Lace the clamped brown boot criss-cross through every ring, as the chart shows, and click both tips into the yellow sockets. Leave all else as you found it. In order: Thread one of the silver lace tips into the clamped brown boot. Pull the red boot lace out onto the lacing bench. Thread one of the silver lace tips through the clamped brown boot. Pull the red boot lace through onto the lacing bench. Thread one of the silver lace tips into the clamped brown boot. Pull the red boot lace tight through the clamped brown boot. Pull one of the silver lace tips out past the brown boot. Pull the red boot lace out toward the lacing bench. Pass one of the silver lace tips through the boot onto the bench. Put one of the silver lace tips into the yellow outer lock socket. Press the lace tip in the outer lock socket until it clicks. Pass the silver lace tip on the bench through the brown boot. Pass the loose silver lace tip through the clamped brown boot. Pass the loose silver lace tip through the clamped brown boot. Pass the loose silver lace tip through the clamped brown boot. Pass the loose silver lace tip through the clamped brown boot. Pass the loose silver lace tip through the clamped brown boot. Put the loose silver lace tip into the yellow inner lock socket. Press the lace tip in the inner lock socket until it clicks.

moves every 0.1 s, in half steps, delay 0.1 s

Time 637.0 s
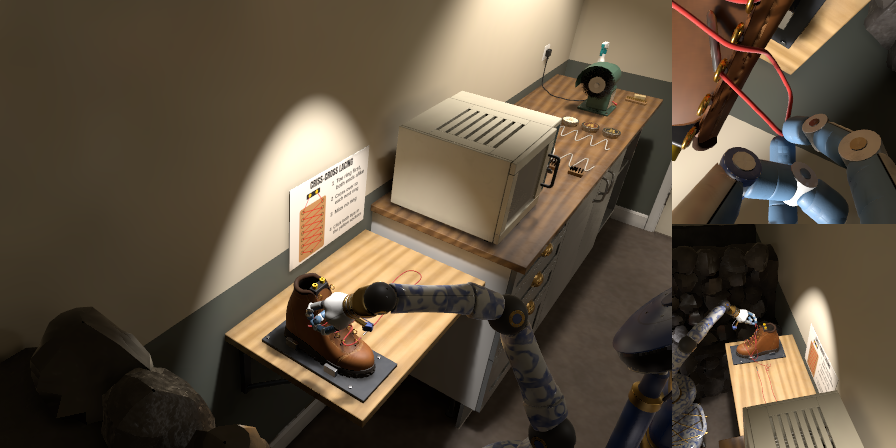C533 R495759536440567543442500419013t500528601i508504646m493503646e612734521

Rt500499498
hold
R502498500499502504500
R502498500496506509500t500500501
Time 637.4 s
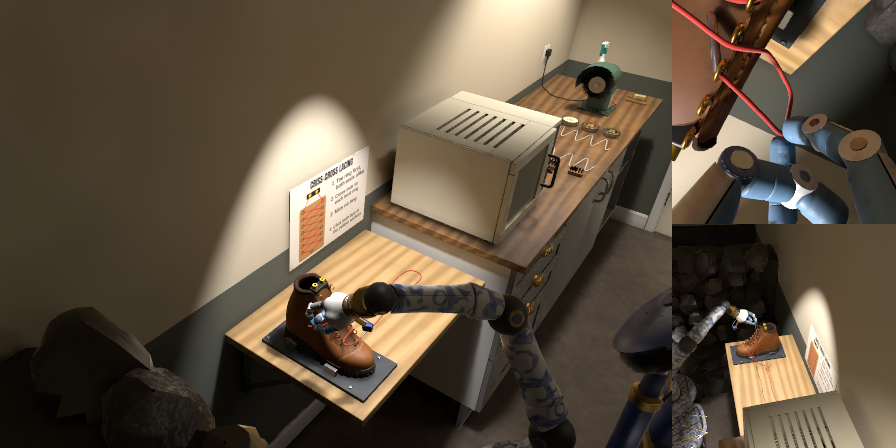C533 R495759536440567543442500419013t500527598i508504646m493503646e612734521

R501498498493512514500
R500498498492514518500t500501502
R501498498490514521500t500501502
R503498497490514521500
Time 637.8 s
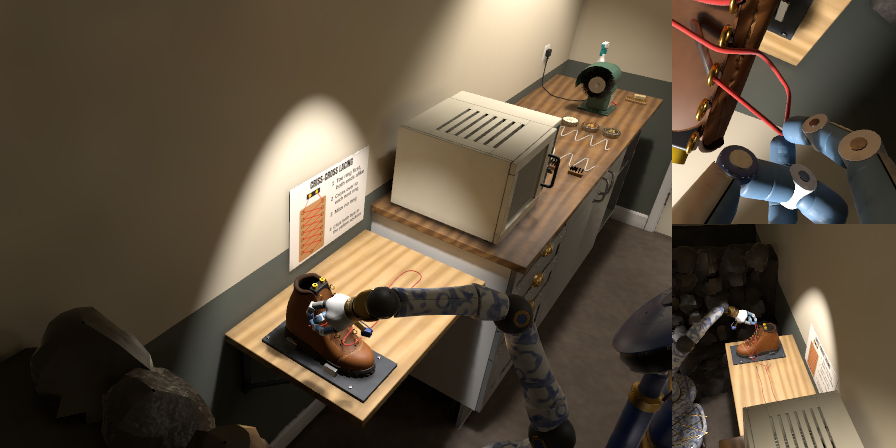C533 R496758536436562545436489424013t500528600i507504646m493503646e614732520

R501498496490514519500t500499498
R499496496492516518500t500499498e507496494
R499496496493516516500t500499498
R499496496493516516500
